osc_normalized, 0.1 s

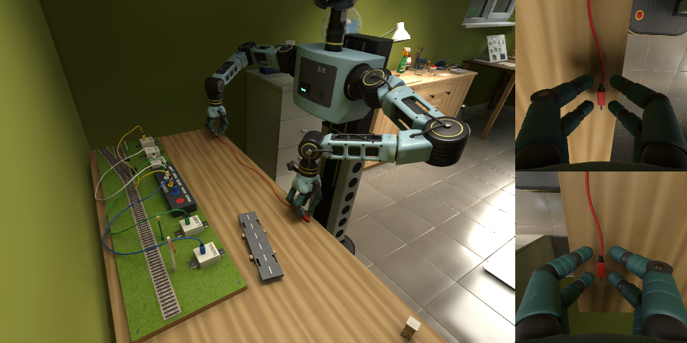R 369 -358 38, 0 0 -100, 100 2 0, 19, tips 19 -17 131, 19 18 131, -19 17 131, -19 -17 131. L 347 283 38, 0 0 -100, -100 -3 0, 18, tips 19 17 131, 19 -17 131, -19 -17 131, -19 17 131. Base. Camera 818 783 605, -43 -72 -55, -87 50 3

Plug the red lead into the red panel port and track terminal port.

[0.000, -0.002, -0.029, 0.000, 0.000, 0.000, 0.66, 0.000, 0.000, 0.000, 0.000, 0.000, 0.000, 0.000, 0.000, 0.000, 0.000, 0.000, 0.000, 0.002, -0.002, -0.032, 0.000, 0.000, 0.000, 0.67, 0.000, 0.000, 0.000, 0.000, 0.000, 0.000, 0.000, 0.000, 0.000, 0.000, 0.000, 0.000, 0.000, 0.000, 0.000]
